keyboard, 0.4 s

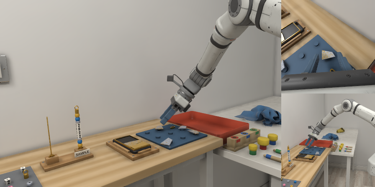R 79 267 940, -67 74 5, 7 0 100, 51. Camera 320, -1 17 99, 100 5 0

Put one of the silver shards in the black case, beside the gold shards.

> a9 f15
